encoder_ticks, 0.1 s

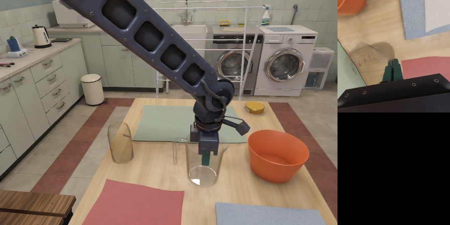R joints -39 29 -6 105 8 45 29, 708 330 122, 0 6 -100, 0 -100 -6, 3. Camera 669 -157 560, -11 86 -50, 99 11 -3
1602,2373,1985,3239,2139,2560,2375,3

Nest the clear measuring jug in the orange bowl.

1601,2357,1982,3227,2134,2588,2379,0
